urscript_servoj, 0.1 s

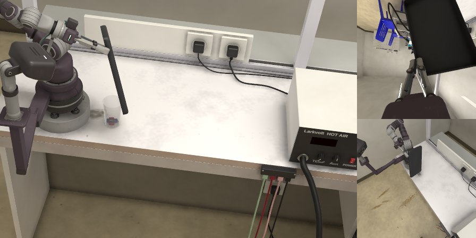R joints 18 -66 -43 142 -22 52 121, 142 -70 1071, 90 9 -42, -25 90 -35, 2. Camera 391 -1244 1962, -2 73 -68, 99 10 7
servoj([0.3062, -1.1547, -0.7456, 2.4835, -0.3854, 0.9137, 2.1101])
rq_move(249)

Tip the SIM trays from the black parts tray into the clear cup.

servoj([0.3143, -1.1740, -0.7719, 2.4929, -0.3836, 0.9208, 2.0860])
rq_move(255)
